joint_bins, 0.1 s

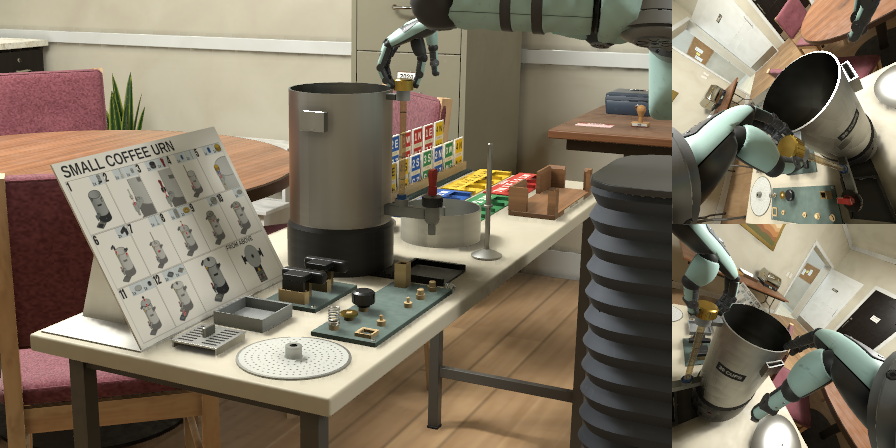R joints 65 52 -44 92 98 -61 30, 573 -99 363, 4 36 -93, 78 57 25, 81, tips 13 -10 103, 18 89 104, 3 90 105. L joints 89 34 -68 96 103 -131 149, 520 51 348, 0 1 -100, -89 -46 0, 28, tips 13 -18 104, 21 -58 105, 5 -59 105. Torso joints 309. Base. Camera -260 1743 548, 46 -85 -24, -88 -48 0

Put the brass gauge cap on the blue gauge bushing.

128 128 128 128 128 128 128 255 128 128 128 128 128 128 128 128 128 118 131 138 135 113 137 101 41 128 128 128 128 128 128 128 128 128 128 128 128 128
